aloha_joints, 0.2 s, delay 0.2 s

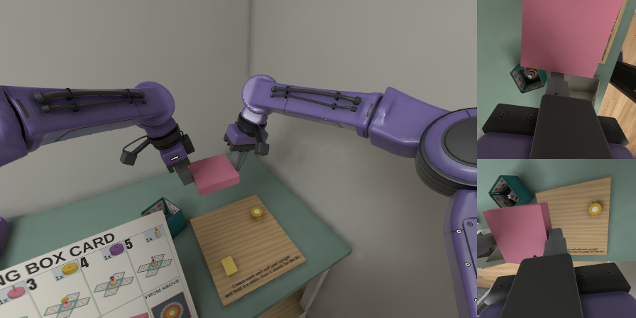R joints 128 18 51 71 -14 -82 41, 602 -74 261, 9 27 -96, 31 -92 -23, 0. L joints 144 1 26 76 15 -76 -30, 566 57 260, 4 -20 -98, -96 -28 1, 0. Torso joints 710. Base. Camera 136 -13 640, 79 -12 -61, -15 -99 0
[2.515, 0.012, 0.454, 1.334, 0.264, -1.323, -0.518, 0.00, 2.238, 0.316, 0.895, 1.237, -0.251, -1.428, 0.712, 0.00, 0.710, 0.000, 0.000, 0.000]

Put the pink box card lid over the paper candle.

[2.515, 0.012, 0.457, 1.335, 0.266, -1.318, -0.520, 0.00, 2.237, 0.317, 0.898, 1.239, -0.247, -1.426, 0.710, 0.00, 0.710, 0.000, 0.000, 0.037]
